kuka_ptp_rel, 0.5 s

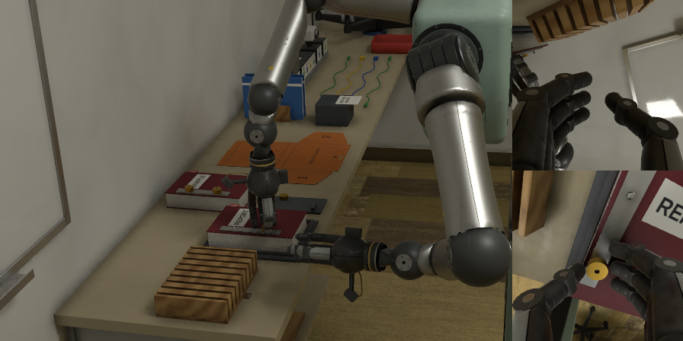R joints 103 1 -138 94 -41 10 -114, 493 -25 76, 0 1 -100, 44 -90 -1, 27, tips 0 -23 145, 23 21 146, 0 22 147, -23 22 146. L joints -23 52 -65 122 66 8 -92, 356 200 138, 98 -18 -7, 19 91 37, 15, tips 0 18 144, 23 -15 146, 0 -15 146, -23 -15 146. Torso joints 796. Base. Camera -30 1720 956, 27 -89 -38, -96 -27 -6

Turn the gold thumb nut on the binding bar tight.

R: PTP_REL {A1 -7.84, A2 6.19, A3 12.06, A4 -2.44, A5 -13.11, A6 -5.85, A7 -5.51}
R: GRIP(5.2)
R: SET_thumb({thumb_x 0.0, thumb_y 13.6, thumb_z -4.8})
R: SET_index({index_x 0.0, index_y -7.7, index_z -1.5})
R: SET_middle({middle_x 0.0, middle_y -8.1, middle_z -2.0})
R: SET_ring({ring_x 0.0, ring_y -7.5, ring_z -1.5})
L: PTP_REL {A1 0.10, A2 -0.30, A3 0.02, A4 -0.65, A5 -0.08, A6 0.14, A7 0.31}
L: GRIP(14.9)
SET_torso({t1 3.1})
